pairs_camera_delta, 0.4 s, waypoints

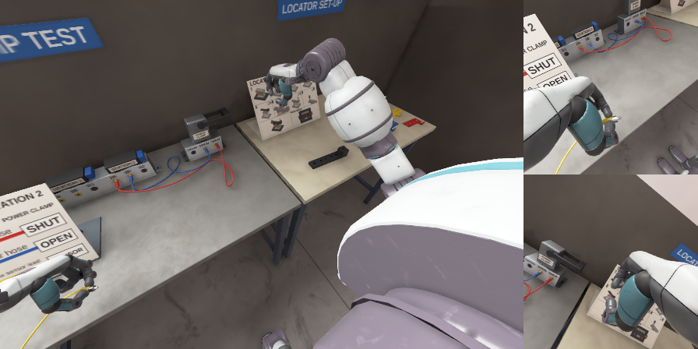R 50 -287 732, -16 44 88, -51 -80 31, 11, tips 24 36 133, 26 81 135, 9 54 93. L -451 301 502, 36 71 60, 27 54 -80, 0, tips 25 -42 133, 27 -69 135, 8 -56 78. Base. Head -32 49. Camera 677, 0 -65 -76

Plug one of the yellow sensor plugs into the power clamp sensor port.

R: position x=+0 y=+0 z=+0 grip=+1 thumb thumb_x=+0 thumb_y=+0 thumb_z=+0 index index_x=+0 index_y=+1 index_z=+0 middle middle_x=+0 middle_y=+0 middle_z=+0 | L: position x=+0 y=+0 z=+0 rotation rx=+0.0 ry=+0.0 rz=+0.0 grip=-1 thumb thumb_x=+1 thumb_y=-8 thumb_z=-4 index index_x=+1 index_y=+7 index_z=-4 middle middle_x=+0 middle_y=+0 middle_z=+0 | base forward=-1 left=-10 turn_left=+0.0
